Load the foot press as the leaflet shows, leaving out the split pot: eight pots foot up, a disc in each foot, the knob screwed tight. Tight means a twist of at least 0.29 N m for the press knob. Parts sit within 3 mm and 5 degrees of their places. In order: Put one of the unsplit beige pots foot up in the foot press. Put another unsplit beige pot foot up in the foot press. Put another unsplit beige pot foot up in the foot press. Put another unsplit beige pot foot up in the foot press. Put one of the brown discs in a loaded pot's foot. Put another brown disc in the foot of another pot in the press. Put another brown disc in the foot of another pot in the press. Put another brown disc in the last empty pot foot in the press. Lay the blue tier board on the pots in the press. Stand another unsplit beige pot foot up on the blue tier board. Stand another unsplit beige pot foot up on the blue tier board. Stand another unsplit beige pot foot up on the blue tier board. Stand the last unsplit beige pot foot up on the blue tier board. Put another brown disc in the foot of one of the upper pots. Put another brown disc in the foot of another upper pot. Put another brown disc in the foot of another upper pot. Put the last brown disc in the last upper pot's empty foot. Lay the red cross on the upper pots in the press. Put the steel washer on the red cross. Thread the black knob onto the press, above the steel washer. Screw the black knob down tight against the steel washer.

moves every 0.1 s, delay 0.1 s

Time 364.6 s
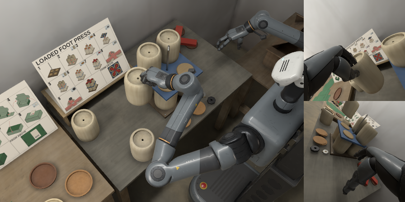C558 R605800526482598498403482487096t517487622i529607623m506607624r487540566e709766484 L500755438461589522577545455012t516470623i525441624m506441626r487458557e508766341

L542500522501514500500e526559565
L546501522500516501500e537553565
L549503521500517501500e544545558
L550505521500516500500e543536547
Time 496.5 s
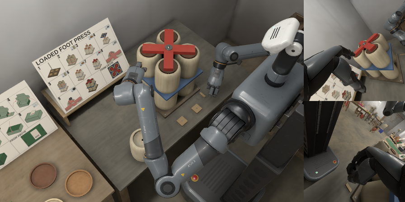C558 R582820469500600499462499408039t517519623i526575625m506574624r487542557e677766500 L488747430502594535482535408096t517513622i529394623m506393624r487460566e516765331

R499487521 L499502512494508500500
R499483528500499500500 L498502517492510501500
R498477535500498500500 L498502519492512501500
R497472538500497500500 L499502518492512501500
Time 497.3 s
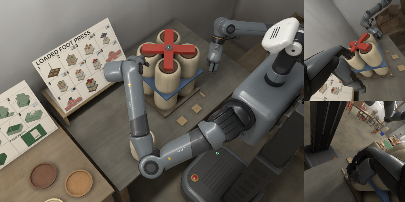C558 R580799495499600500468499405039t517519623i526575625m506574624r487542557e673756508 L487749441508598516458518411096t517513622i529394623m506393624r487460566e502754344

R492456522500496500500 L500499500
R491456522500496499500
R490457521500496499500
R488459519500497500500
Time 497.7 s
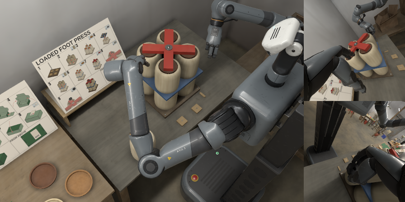C558 R576780504500600500474499403039t517519623i526575625m506574624r487542557e666751514 L487749441507598516458517411096t517513622i529394623m506393624r487460566e501753345

R482463513500497500500 L500500500500501500500
R475466507500497500500e468480514
R467469502500496500500e462479513
R461471498500496500500e458481510
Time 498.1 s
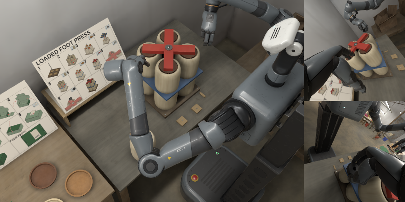C558 R567764509500600499479499402039t517519623i526575625m506574624r487542557e654745519 L487749441507599515457517411096t517513622i529394623m506393624r487460566e501753345

R457475493500496500500e455480507
R456478490501497500500e454481504
R460482489501497500500
R465486490500497501500
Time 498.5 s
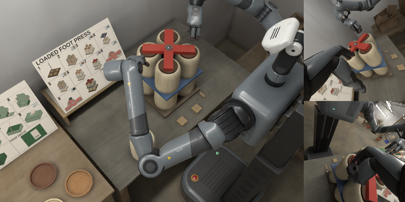C558 R549754506501600500485500401039t517519623i526575625m506574624r487542557e634736522 L487749441508599515457517411096t517513622i529394623m506393624r487460566e501753345

R474490492500498501500e475489497
R483494494500499501500e487485499
R491496497e495488500
R497499499e497495500
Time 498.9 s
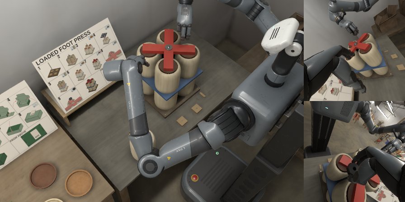C558 R539750502501600500488500401039t517519623i526575625m506574624r487542557e622731521 L487749441508598516457517411096t517513622i529394623m506393624r487460566e501753345

R499500500e500500500
Re500500500
hold
hold
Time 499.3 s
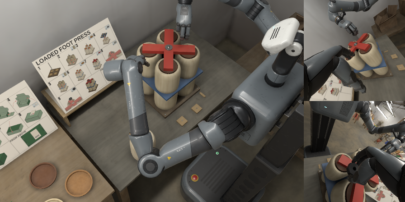C558 R538750502500600500488500401039t517519623i526575625m506574624r487542557e621730521 L487749441508598516457517411096t517513622i529394623m506393624r487460566e501754345

R501500500
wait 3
R501499500
hold
hold
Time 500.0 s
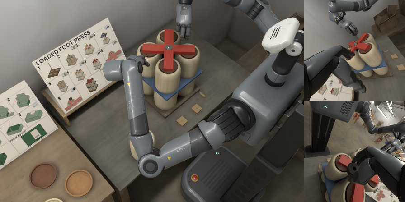C558 R538750502500600500488500401039t517519623i526575625m506574624r487542557e621730521 L487749441508598516457517411096t517513622i529394623m506393624r487460566e501753345

hold
R500500500
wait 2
B501500505
B503500519
B506500538
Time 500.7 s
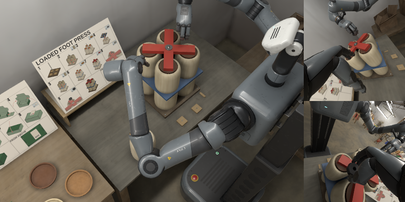C558 R538750502500600500488500401039t517519623i526575625m506574624r487542557e621730521 L487749440507599516458517411096t517513622i529394623m506393624r487460566e501753345

R498500499 L498501498 B507500550
R497500497 L497501497 B507500550
B506500537
R502499500 B503500518
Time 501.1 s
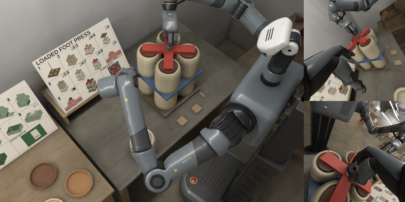C558 R521750491500600500502500400039t517519623i526575625m506574624r487542557e603730522 L479750423505598517470517406096t517513622i529394623m506393624r487460566e507753332

L503498503
hold
R502500502
hold
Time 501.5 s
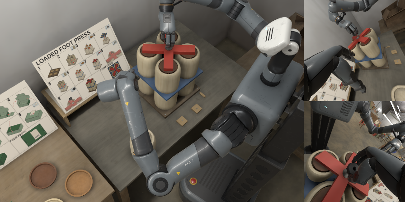C558 R520750491500600500504500400039t517519623i526575625m506574624r487542557e598730522 L479749422505599517472517406096t517513622i529394623m506393624r487460566e508753329

L499501499
hold
hold
hold
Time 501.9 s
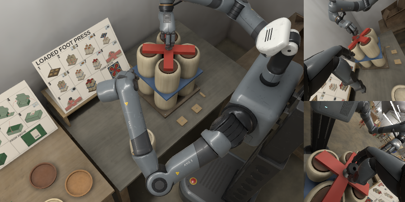C558 R520750491500600500504500400039t517519623i526575625m506574624r487542557e599730523 L479749422505598517472517406096t517513622i529394623m506393624r487460566e508753330

hold
hold
hold
hold
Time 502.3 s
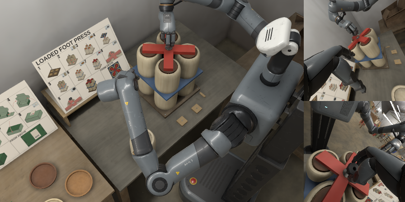C558 R520750491500600500504500400039t517519623i526575625m506574624r487542557e599730523 L479749422505598517472517406096t517513622i529394623m506393624r487460566e508753330

hold
hold
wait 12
R500500500500498500500
R500500500500495500500
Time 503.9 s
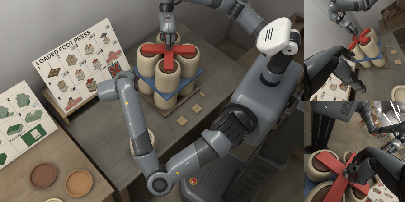C558 R520750491500600500504500400039t517519623i526575625m506574624r487542557e599730523 L479749422505598517472517406096t517513622i529394623m506393624r487460566e508753330

R500501500500492500500
R500501500500490500500e494493498
R500501500500488500500e493487498
R500500501500488500500e494486498
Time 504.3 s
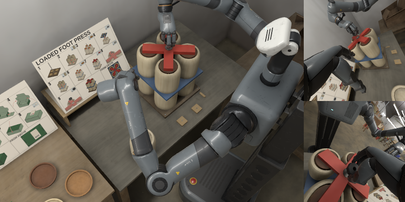C558 R520751491500600500514500401039t517519623i526575625m506574624r487542557e596729522 L479749422505598517472517406096t517513622i529394623m506393624r487460566e508753330

R500501500500489500500
R500501500500492500500e495491498
R501504500500495500500
R501506501e502495502
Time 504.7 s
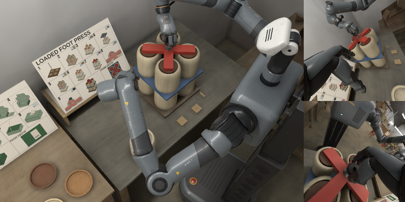C558 R520752491500600500530500405039t517519623i526575625m506574624r487542557e594725521 L479749422505598517472517406096t517513622i529394623m506393624r487460566e508753330

Re501494502
R500502500
hold
hold
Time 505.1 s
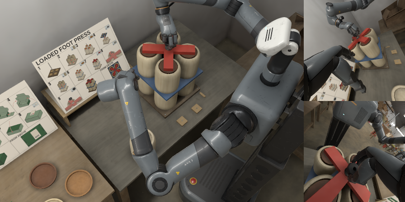C558 R520753491500600500532500405039t517519623i526575625m506574624r487542557e594723521 L479749422505598517472517406096t517513622i529394623m506393624r487460566e508753330

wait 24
R500501500
R500503500
R500504500
R500503500
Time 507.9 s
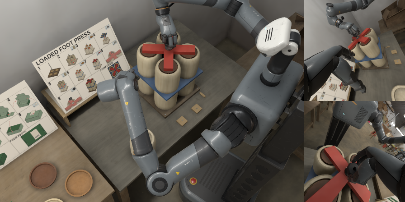C558 R520754491500600500531500405039t517519623i526575625m506574624r487542557e594723521 L479749422505598517472517406096t517513622i529394623m506393624r487460566e508753330

R500503500
hold
R501501500
hold
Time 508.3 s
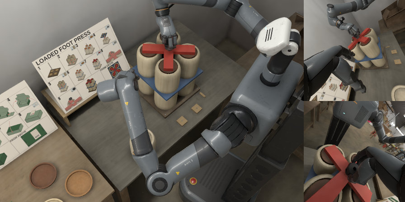C558 R520755491500600500531500405039t517519623i526575625m506574624r487542557e595724521 L479749422505598517472517406096t517513622i529394623m506393624r487460566e508753330

hold
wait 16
R500501499500508500500t501520496r500501500e506496504
R500501499500518500500t501521495m500490497
R500501499500533500500
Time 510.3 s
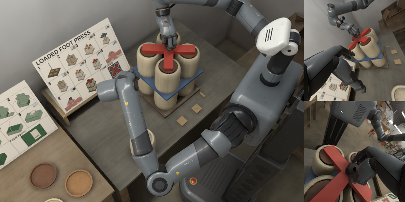C558 R520755491500600500524500403039t516519623i526575624m506574624r486543557e596723522 L479749422505598517472517406096t517513622i529394623m506393624r487460566e508753330

R499501499500546500500t503521495
R499501500500553500500e546493513
R499501500500554500500
R499501500500554501500
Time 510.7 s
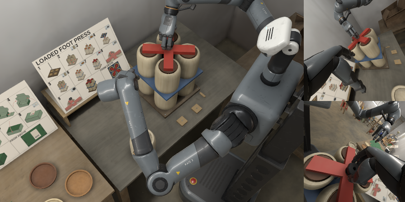C558 R520755491501600500457501409039t516519623i526575624m506574624r486543557e611721527 L479749422505598517472517406096t517513622i529394623m506393624r487460566e508753330

R499501500500553501500
R500501501500552501500e529484499
R500501501500550501500
R500501500500550501500
